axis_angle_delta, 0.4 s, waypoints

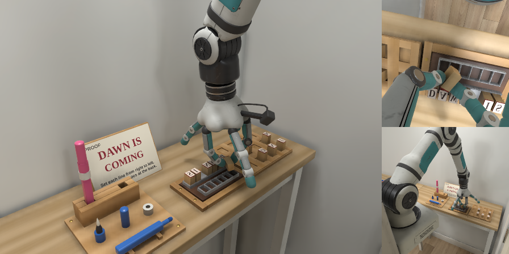R 574 20 59, -6 -13 -99, 49 86 -14, 80, tips 0 -13 146, 110 -36 130, 7 12 147, -69 95 130, -112 -36 129. Base. Camera 118 361 420, 78 -43 -45, -47 -88 1

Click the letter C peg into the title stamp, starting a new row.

position: 3.0 0.5 1.2; rotation: 0.42 -0.01 0.91 10.0; gripper: 6.5; thumb: 0.0 0.5 -0.2; index: 0.1 0.0 -0.1; middle: -0.3 -0.7 -0.3; ring: 0.0 0.0 0.0; little: 0.0 0.0 0.0
base: 0.0 0.0 0.0
